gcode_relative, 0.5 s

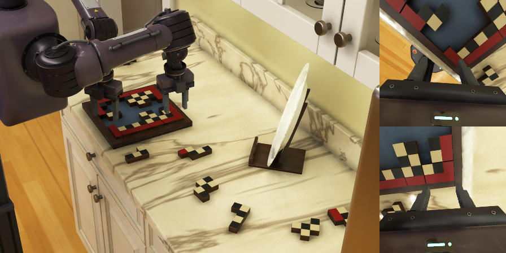R 524 -16 79, 1 1 -100, 99 -15 0, 52. L 319 76 79, 0 1 -100, 54 -84 -1, 61. Base. Camera -377 -1386 1096, 48 68 -55, 82 -57 0

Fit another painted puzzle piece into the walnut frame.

T1 G91 G1 X-26.1 Y-133.5 Z0.7 A0.1 B-0.3 C-5.3 S48.3
T2 G91 G1 X19.4 Y-81.3 Z-0.1 A-0.4 B-0.3 C-20.5 S61.2
